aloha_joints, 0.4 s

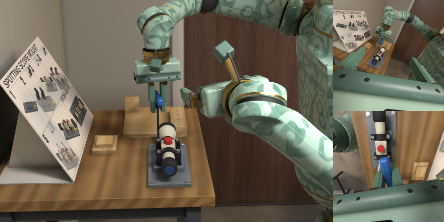R joints 111 21 -101 90 -107 100 -66, 502 -70 152, -1 3 -100, 98 20 0, 15. L joints 20 63 18 113 -68 90 -67, 396 285 327, 19 -96 -18, -97 -21 10, 110. Torso joints 320. Base. Camera 510 1241 666, -2 -93 -37, -100 3 -1
[0.352, 1.101, 0.316, 1.976, -1.194, 1.568, -1.169, 1.00, 1.937, 0.372, -1.759, 1.563, -1.869, 1.739, -1.145, 0.13, 0.320, 0.000, 0.000, 0.000]

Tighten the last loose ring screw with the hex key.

[0.350, 1.100, 0.315, 1.975, -1.195, 1.568, -1.171, 1.00, 1.881, 0.386, -1.683, 1.587, -1.983, 1.798, -0.163, 0.00, 0.320, 0.000, 0.000, 0.000]
